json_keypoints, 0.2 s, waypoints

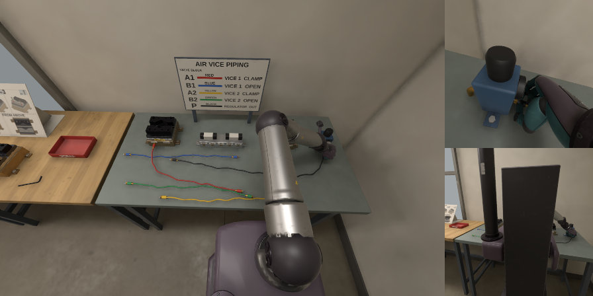R 593 -374 14, 38 -7 -92, -17 -99 0, 0, tips 15 36 105, 18 58 108, 7 45 63, -10 44 56, -22 42 51. Base. Head 2 54. Camera 14 156 821, 59 2 -81, 3 -100 0
{"arm": {"points": [547.4, -365.8, 124.8, 594.8, -363.8, 14.1, 591.5, -383.6, 14.2], "thumb": [14.6, 36.1, 104.9], "index": [18.4, 57.6, 107.8], "middle": [6.5, 44.8, 62.8], "ring": [-10.3, 43.6, 56.1], "little": [-22.0, 41.7, 50.7]}, "base": [0.0, 0.0, 0.000], "head": [0.035, 0.943]}

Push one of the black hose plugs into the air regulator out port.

{"arm": {"points": [556.5, -370.1, 126.5, 603.4, -363.6, 15.8, 602.0, -383.6, 15.8], "thumb": [20.9, 58.7, 91.0], "index": [24.4, 32.7, 88.9], "middle": [6.5, 44.7, 62.7], "ring": [-10.8, 43.3, 55.4], "little": [-21.5, 41.7, 50.7]}}
